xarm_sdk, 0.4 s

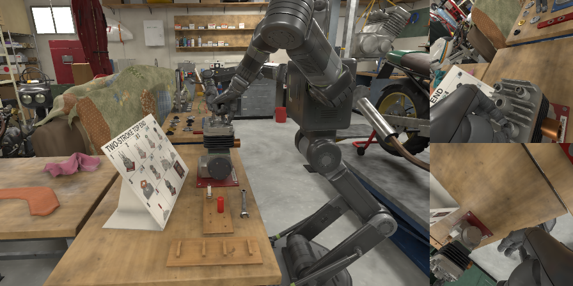R 411 -304 264, -26 97 0, 2 1 -100, 66, tips 15 6 124, 24 87 125, 6 88 126, -10 40 66, -21 39 59. L 348 69 252, 0 0 -100, -79 61 0, 0, tips 16 -39 123, 16 -55 125, 6 -44 66, -10 -41 58, -21 -39 53. Base. Camera 363 1035 499, 3 -94 -33, -100 -3 -2
right.set_servo_cartesian([411.4, -304.1, 264.0, -89.9, -1.2, 15.1])
right.set_gripper_position(586)
right.move_thumb(15.2, 6.1, 124.5)
right.move_index(23.5, 86.9, 125.3)
right.move_middle(6.2, 87.6, 125.5)
right.move_ring(-9.6, 40.4, 65.7)
right.move_little(-21.0, 38.8, 59.1)
left.set_servo_cartesian([348.1, 68.6, 251.8, 180.0, 0.2, -127.7])
left.set_gripper_position(0)
left.move_thumb(15.7, -38.6, 122.9)
left.move_index(16.2, -55.0, 125.4)
left.move_middle(6.4, -43.6, 66.2)
left.move_ring(-10.0, -40.9, 58.4)
left.move_little(-20.5, -39.1, 53.4)
base.move(0.0, 0.0, 0.0)

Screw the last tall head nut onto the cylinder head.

right.set_servo_cartesian([411.1, -304.1, 264.0, -89.9, -1.2, 15.1])
right.set_gripper_position(587)
right.move_thumb(14.5, 5.6, 124.7)
right.move_middle(6.2, 87.9, 125.5)
right.move_ring(-9.7, 40.1, 64.9)
right.move_little(-20.8, 38.8, 59.1)
left.set_servo_cartesian([347.8, 68.3, 251.0, 180.2, 0.0, -160.1])
left.move_thumb(16.3, -46.9, 120.0)
left.move_index(18.3, -41.7, 119.9)
left.move_middle(6.3, -43.6, 63.6)
left.move_ring(-10.0, -41.5, 57.3)
left.move_little(-20.5, -40.1, 51.7)
base.move(-0.1, 0.1, 0.0)
